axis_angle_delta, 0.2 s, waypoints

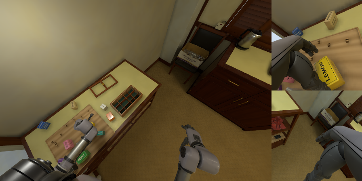R 350 -270 1103, 0 0 -100, 100 0 0, 96, tips 15 -12 123, 26 105 124, 5 106 125, -16 106 122, -40 102 103. L 185 464 958, 0 0 -100, 11 -99 0, 92, tips 15 7 124, 25 -100 125, 5 -100 125, -11 -40 66, -27 -38 59. Base. Camera 221 22 1783, 44 16 -88, 34 -94 0

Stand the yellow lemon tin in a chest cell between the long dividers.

right position: 0.0 0.0 0.1; rotation: -0.68 -0.60 -0.43 0.1; thumb: 0.0 0.0 0.0
left position: 0.0 0.1 -2.4; rotation: 0.15 0.01 -0.99 0.6; gripper: 9.0; thumb: 0.0 -0.2 0.0; index: 0.0 0.2 0.0; middle: 0.0 0.1 0.0; ring: 0.0 0.0 0.0; little: 0.0 0.0 0.0
base: 0.0 0.0 0.0
